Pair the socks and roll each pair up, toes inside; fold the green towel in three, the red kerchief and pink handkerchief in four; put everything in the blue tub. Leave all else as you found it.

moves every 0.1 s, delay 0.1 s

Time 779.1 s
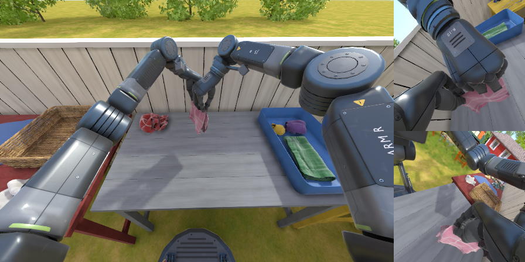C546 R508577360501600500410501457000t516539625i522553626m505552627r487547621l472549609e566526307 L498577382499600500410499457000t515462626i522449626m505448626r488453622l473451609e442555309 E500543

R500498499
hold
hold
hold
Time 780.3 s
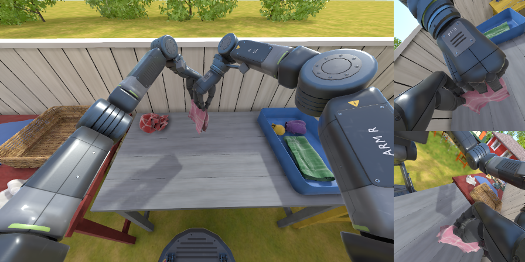C546 R509577361501600500410501456000t516539625i522553626m505552627r487547621l472549609e564527307 L498577382499600499410499456000t515462626i522449626m505448626r488453622l473451609e443554309 E500543

hold
hold
B500494498
B500482494
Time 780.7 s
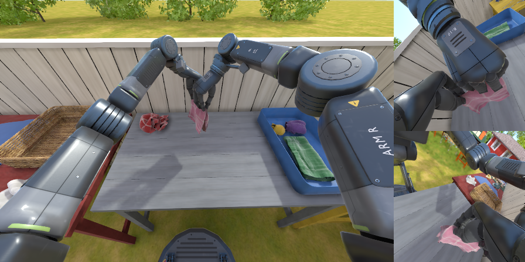C546 R509577361501600500410501456000t516539625i522553626m505552627r487547621l472549609e565527307 L498577382499600499410499456000t515462626i522449626m505448626r488453622l473451609e443554309 E500543

B499469489
B499458486
B499449483
B499443481
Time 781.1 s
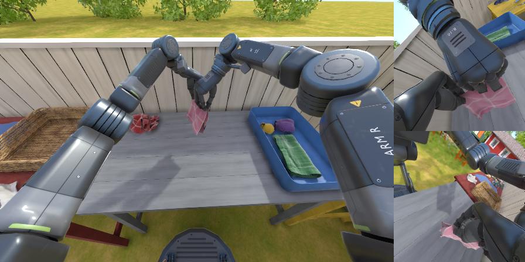C546 R510577361501600500410501457000t516539625i522553626m505552627r487547621l472549609e563527307 L499577382499600499410499456000t515462626i522449626m505448626r488453622l473451609e441554309 E500543

B498443480
B498446481
B498453484
B499461487
